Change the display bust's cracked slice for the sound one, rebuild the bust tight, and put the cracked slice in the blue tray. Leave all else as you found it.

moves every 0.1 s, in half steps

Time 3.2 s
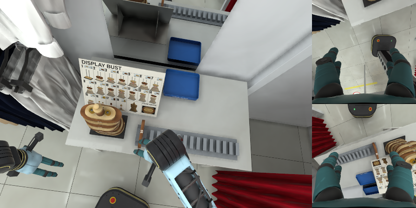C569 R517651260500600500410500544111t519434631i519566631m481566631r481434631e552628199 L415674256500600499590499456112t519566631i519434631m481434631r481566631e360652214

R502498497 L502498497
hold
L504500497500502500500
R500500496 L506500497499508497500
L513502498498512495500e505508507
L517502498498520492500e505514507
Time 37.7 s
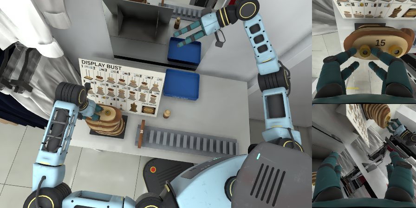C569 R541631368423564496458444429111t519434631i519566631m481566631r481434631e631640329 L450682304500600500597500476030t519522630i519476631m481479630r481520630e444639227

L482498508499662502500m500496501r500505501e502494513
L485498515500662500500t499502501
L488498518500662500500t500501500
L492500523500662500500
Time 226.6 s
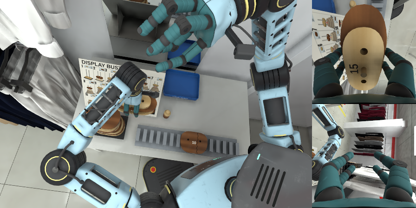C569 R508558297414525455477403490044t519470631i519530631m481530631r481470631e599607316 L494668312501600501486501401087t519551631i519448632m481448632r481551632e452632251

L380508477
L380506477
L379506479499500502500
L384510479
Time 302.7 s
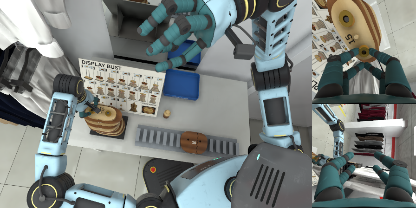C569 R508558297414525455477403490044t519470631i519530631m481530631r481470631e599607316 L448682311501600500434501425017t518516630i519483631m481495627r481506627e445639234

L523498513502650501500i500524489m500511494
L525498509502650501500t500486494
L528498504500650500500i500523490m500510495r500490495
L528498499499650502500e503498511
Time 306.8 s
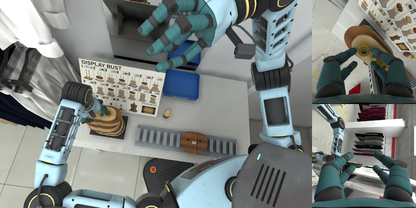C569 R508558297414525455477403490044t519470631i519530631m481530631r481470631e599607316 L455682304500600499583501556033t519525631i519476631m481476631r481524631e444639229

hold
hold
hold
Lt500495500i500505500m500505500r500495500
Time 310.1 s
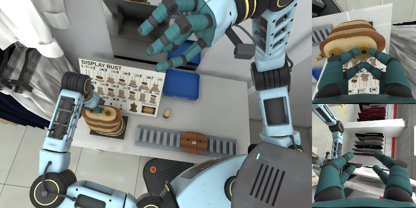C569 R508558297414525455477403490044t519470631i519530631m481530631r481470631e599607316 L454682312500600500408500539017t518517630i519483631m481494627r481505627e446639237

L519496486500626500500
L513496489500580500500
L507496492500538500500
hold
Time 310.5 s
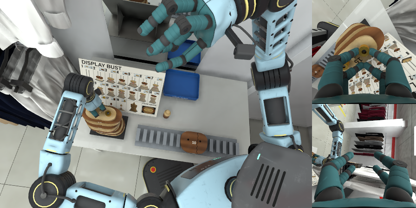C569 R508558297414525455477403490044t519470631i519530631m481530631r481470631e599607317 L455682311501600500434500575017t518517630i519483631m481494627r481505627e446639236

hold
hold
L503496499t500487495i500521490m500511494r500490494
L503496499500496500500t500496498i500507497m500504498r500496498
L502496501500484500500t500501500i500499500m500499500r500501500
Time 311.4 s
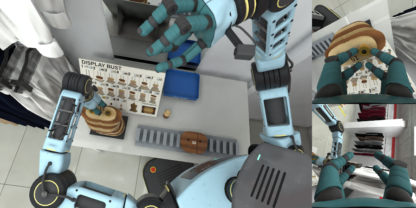C569 R508558297414525455477403489044t519470631i519530631m481530631r481470631e599607317 L454682312501600500409501542030t518524630i519477631m481486628r481514628e446639237

L477498503500344500500i500498500m500489503r500512503
L478498499500340500500m500493502
L479500493500338500500i500497501m500496501r500505501
L480500487500338500500t500500501m500497501
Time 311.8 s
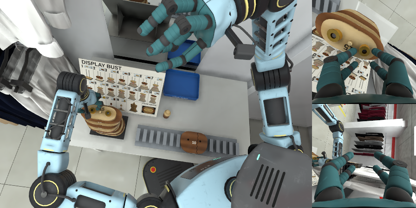C569 R508558297414525455477403490044t519470631i519530631m481530631r481470631e599607316 L450682312501600500410501456032t518524630i519476631m481477630r481523630e446639236

L483498481500340500500r500502501e497498485
L487498479500340500500e496494482
L493498476500340500500
L497498473500338500500
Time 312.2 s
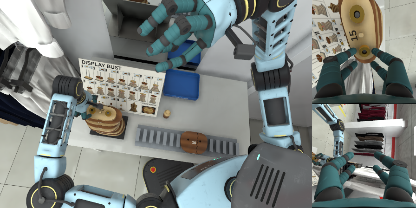C569 R508558297414525455477403490044t519470631i519530631m481530631r481470631e599607316 L447682309500600501478501402033t518524631i519476631m481476631r481525631e445639233

L504498472500338500500
L508498473500338500500
L514498476500338500500
L519498478500338500500e499498486
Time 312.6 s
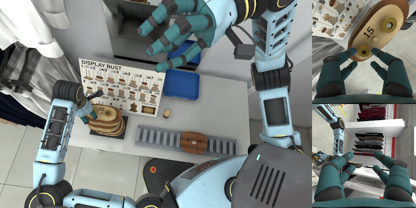C569 R508558297414525455477403489044t519470631i519530631m481530631r481470631e599607316 L448682305500600501563501422033t518524631i519476631m481476631r481525631e444639229

L523498483500340500500e499496490
L527498488500340500500e499496493
L529498493500338500500e500498500
L530498500503338499500e501500507
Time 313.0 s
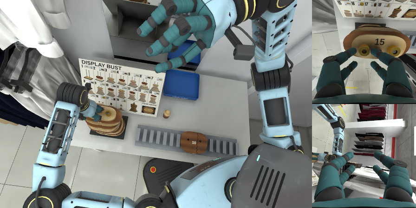C569 R508558296414526455477403489044t519470631i519530631m481530631r481470631e599607317 L452682303499600500600501500030t518522631i519476631m481476631r481525631e444639228

L528500507500346500500t501503500e502500513
L521500507500388500500
L512498502500436500500
hold
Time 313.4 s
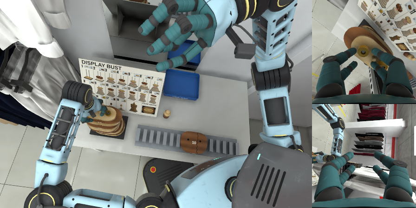C569 R508558297414525455477403490044t519470631i519530631m481530631r481470631e599607316 L455682304500600500583501556033t519525631i519476631m481476631r481525631e444639229

hold
hold
Lt500499500
Lt500490500i500505500m500505500r500495500
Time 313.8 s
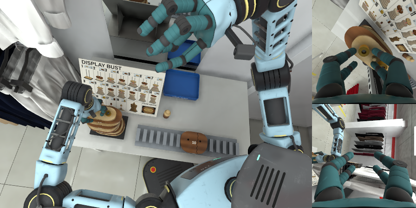C569 R508558297414525455477403489044t519470631i519530631m481530631r481470631e599607316 L454682304500600500582500557032t519524631i519476631m481476631r481524631e444639229

hold
Lt500495500m500505500r500495500
Lt500501500i500505500m500505500r500495500
Lt500499500i500501500m500502500r500497500
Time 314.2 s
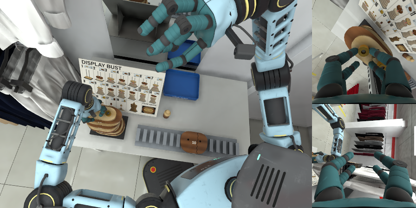C569 R508558297414525455477403490044t519470631i519530631m481530631r481470631e599607316 L455682304500600500582500557022t519519631i519480631m481482631r481518631e444639229

Lt500491497i500510496m500510496r500490496
Lt500484493i500520491m500519491r500481491
Lt500479491i500527487m500525487r500475487
L499498497500526500500t500481491m500518490r500481490
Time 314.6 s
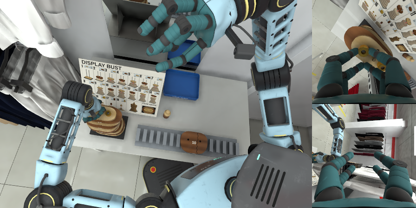C569 R508558297414525455477403490044t519470631i519530631m481530631r481470631e599607316 L455682304500600500582500557018t519516630i519482630m481495626r481506626e444639229

L492498493500570500500t500481492i500527487m500514493r500486493
L484498491500612500500
L481498494500636500500
L479498497500646500500
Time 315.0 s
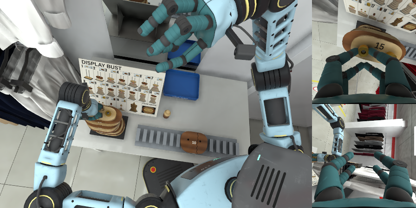C569 R508558297414525455477403489044t519470631i519530631m481530631r481470631e599607316 L452682303500600500600500502017t519515630i519482630m481495626r481506626e444639228

L477498503500650500500e503496504
L479498509502650501500
L482498513501650503500
L486498517501650503500
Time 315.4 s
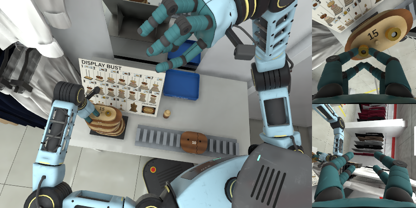C569 R508558297414525455477403489044t519470631i519530631m481530631r481470631e599607316 L448682304500600501569500427017t519516630i519482630m481495626r481506626e444639228

L490498522499650502500
L495498525500652500500
L500498525500652500500e506498526
L504498525500652500500e505496524
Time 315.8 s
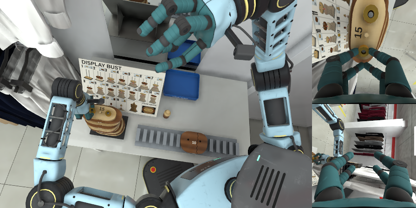C569 R508558297414526455477403489044t519470631i519530631m481530631r481470631e599607316 L447682308500600500492500400017t519516630i519482630m481495626r481506626e445640232

L511498525500650500500e506494526
L515498522500650500500e505498524
L521498521502650501500e505500524
L524498515502650501500e504502521
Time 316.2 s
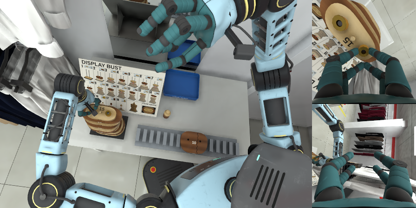C569 R508558297414526455477403489044t519470631i519530631m481530631r481470631e599607316 L449682311501600500421501439017t519516630i519482630m481495626r481506626e445639235

L528498511502650501500e504498514
L531498506500652500500
L531498501499652502500
L530498496499652502500
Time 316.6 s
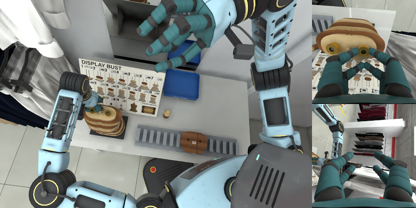C569 R508558297414526455477403490044t519470631i519530631m481530631r481470631e599607316 L452682312500600500402500519017t519516630i519482630m481495626r481506626e446639237

L528498490500650500500
L523498488500626500500
L517498491500580500500
L510498494500540500500
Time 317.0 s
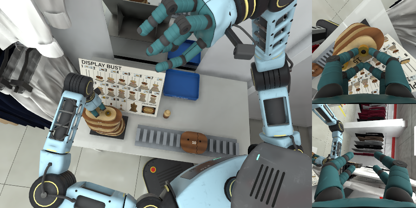C569 R508558297414525455477403490044t519470631i519530631m481530631r481470631e599607317 L455682311500600500432500573017t519516630i519482630m481495626r481506626e446640236

hold
hold
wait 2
L505498498500498500500t499486494i500521491m500510494r500489494
L505498498500494500500t500495498i500507497m500504498r500496498
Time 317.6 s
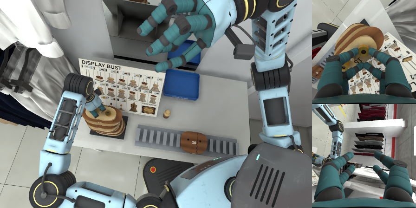C569 R508558297414525455477403489044t519470631i519530631m481530631r481470631e599607317 L455682311501600500435500576017t519516630i519482630m481495626r481506626e446640236

L504498500500484500500t500501500i500499500m500499500r500501500
L501498503500466500500t500503500i500497500m500497500r500503500e503494504
L494498506500426500500t500504500i500495500m500495500r500505500
L487498507500388500500t500506500i500492500m500488502r500511502
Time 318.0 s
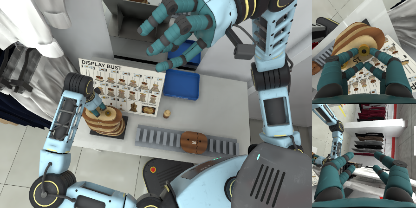C569 R508558297414525455477403490044t519470631i519530631m481530631r481470631e599607316 L455682312501600500423501564024t519519631i519479630m481492627r481509627e446639236

L480498507500358500500t500506500i500496500m500487503r500513503
L477500503500344500500t500503501i500499501m500489504r500511504
L479500500500340500500t500501500m500492502r500508502e501498498
L481500494500338500500i500497502m500495502r500505502e498496495
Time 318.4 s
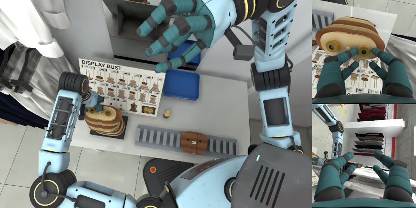C569 R508558296414526455477403489044t519470631i519530631m481530631r481470631e599607316 L451682312501600500401501488031t519524631i519478631m481479630r481521630e446640237

L482498488500338500500e497496489
L483496481502338501500i500499500e496498486
L486498476502340501500e495502484
L491498475500340500500e496500482
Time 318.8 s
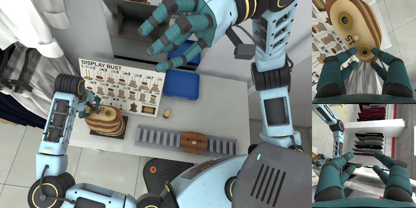C569 R508558297414525455477403489044t519470631i519530631m481530631r481470631e599607316 L448682310500600501447501415033t519524631i519476631m481476631r481524631e445639234

L497500473500338500500e496500479
L503498474500338500500e497498477
L509498475500338500500
L515498476501340498500
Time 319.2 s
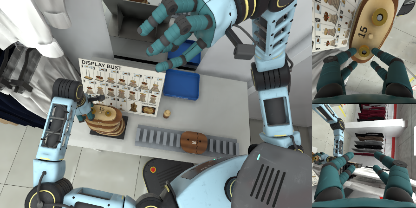C569 R508558297414525455477403490044t519470631i519530631m481530631r481470631e599607317 L448682306500600500533501406033t519524631i519476631m481476631r481524631e444639230

L519498478501338498500
L523498483500338500500
L526498487500338500500
L527498492500340500500e502498501
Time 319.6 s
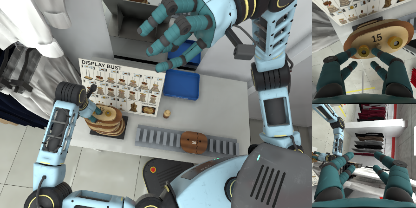C569 R508558296414526455477403489044t519470631i519530631m481530631r481470631e599607316 L450682303500600500595500467031t519523630i519476631m481476631r481524631e444640228

L530500500500340500500e502494505
L530500508500348500500t500503501
L521498507500388500500t500503501
L512498502500436500500t500501501
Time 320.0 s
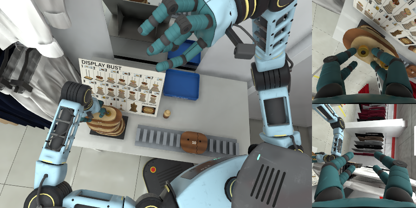C569 R508558297414525455477403490044t519470631i519530631m481530631r481470631e599607317 L454682304500600500588500547033t519524631i519476631m481476631r481524631e444639229

hold
Lt500499500
hold
hold
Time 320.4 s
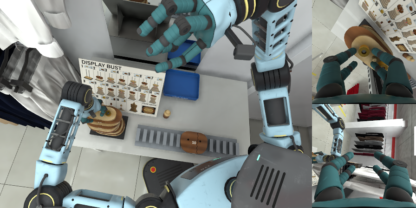C569 R508558297414526455477403489044t519470631i519530631m481530631r481470631e599607316 L454682304500600500582500557033t519524631i519476631m481476631r481524631e444639229

Lt500494500i500505500m500505500r500494500
hold
Lt500495500i500505500m500505500
Lt500495500i500505500m500505500r500495500
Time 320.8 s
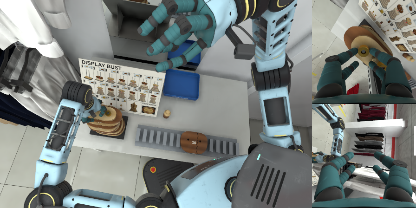C569 R508558297414525455477403490044t519470631i519530631m481530631r481470631e599607317 L455682304500600499582500557023t519519631i519479631m481480631r481519631e444639229

Lt500499500i500501500m500501500r500498500
Lt500492497i500512496m500511496r500489496
Lt500485494i500522491m500520491r500479491
Lt500481491i500529485m500526486r500474486
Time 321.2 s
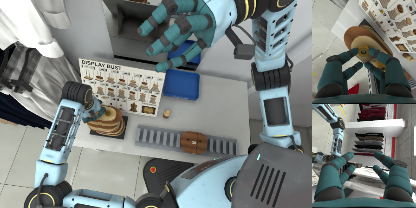C569 R508558297414525455477403490044t519470631i519530631m481530631r481470631e599607317 L455682304500600499582500557018t519516631i519482631m481493627r481506627e444639229

L500498496502524501500i500528486m500518490r500482490
L492498493502568501500t500481492i500529486m500515492r500485492
L486496492500612500500m500515492r500485492
L481496494500638500500
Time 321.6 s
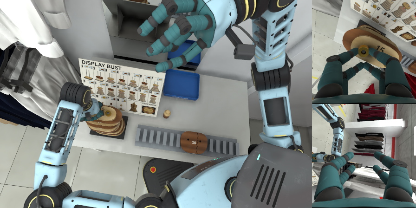C569 R508558297414525455477403489044t519470631i519530631m481530631r481470631e599607316 L453682303500600500598500522018t519516630i519482631m481494626r481505627e444639228

L480496498499646502500
L479498504502650501500e503498504
L481498510500650500500t500482493i500528487m500514493r500486492e502494505
L483498514500650500500
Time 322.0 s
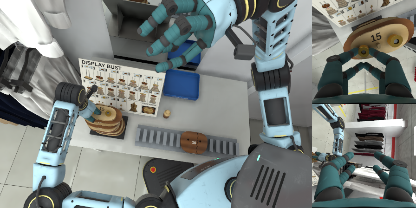C569 R508558296414525455477403489044t519470631i519530631m481530631r481470631e599607317 L449682304500600500582500443018t519516631i519482631m481494627r481505627e444639228

L486496517499650502500t500483493i500526488r500487493
L491498520501652503500m500513494r500488494
L496498523502652501500t500484494i500524490m500511495r500489495
L500498525500652500500t500485494i500522490m500510495r500490495
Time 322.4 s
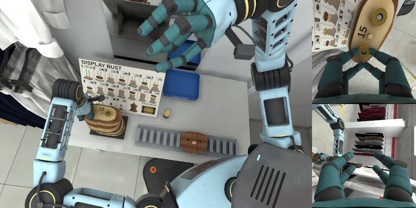C569 R508558297414525455477403489044t519470631i519530631m481530631r481470631e599607317 L447682307500600501513501401018t519516631i519482631m481494627r481505627e445639231

L505498524500650500500t500486494i500521491m500509495r500491495e507494524
L511498525500650500500t500487495i500520492m500508496r500492496
L515498522500650500500i500519493m500507497r500493497
L522498519500652500500i500518493m500506497
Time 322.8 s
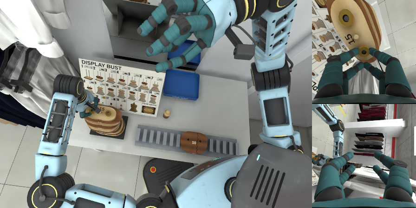C569 R508558297414525455477403489044t519470631i519530631m481530631r481470631e599607316 L448682311501600500435501424018t519517631i519483631m481494627r481506628e445639234

L524498515502650501500
L526498510502650501500t499487496
L529498505500650500500r500494497
L530498500499652502500e503496506
